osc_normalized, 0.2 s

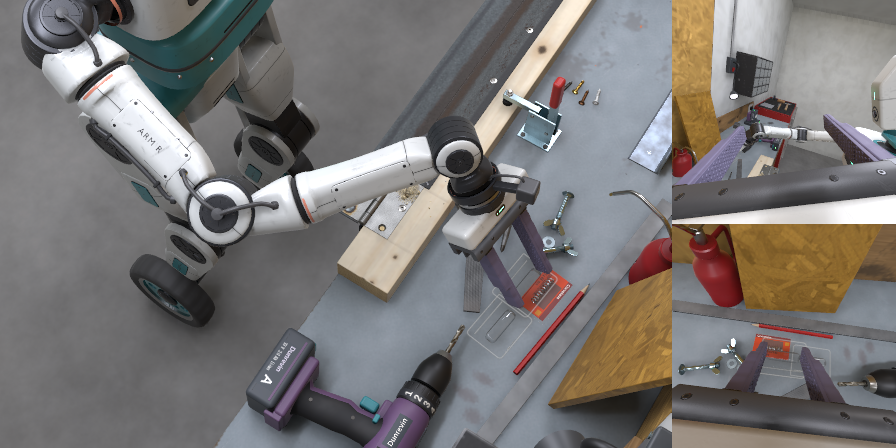R 693 -104 55, 57 -6 -82, -11 -99 0, 55. L 401 242 472, 18 -98 -7, -91 -19 37, 128. Camera 811 -697 1450, -25 34 -91, 83 56 -2

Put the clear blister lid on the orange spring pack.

[0.006, 0.106, -0.021, -0.003, 0.001, -0.025, 0.18, 0.000, 0.000, 0.000, 0.000, 0.000, 0.000, -1.00]
